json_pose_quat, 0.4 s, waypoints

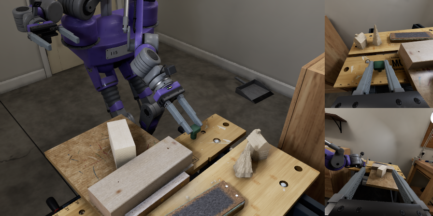R 278 -408 225, 100 6 -7, 6 -100 7, 80. L 668 -244 49, 86 0 -51, 0 -100 0, 31. Camera 1082 -733 567, -61 54 -58, 67 74 -1
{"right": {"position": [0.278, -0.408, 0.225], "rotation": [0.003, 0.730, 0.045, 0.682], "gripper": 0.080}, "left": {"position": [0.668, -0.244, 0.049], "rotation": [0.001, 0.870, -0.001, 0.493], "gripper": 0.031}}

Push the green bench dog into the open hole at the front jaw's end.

{"right": {"position": [0.277, -0.407, 0.225]}, "left": {"position": [0.682, -0.155, 0.058], "rotation": [-0.002, 0.870, 0.005, 0.493], "gripper": 0.001}}
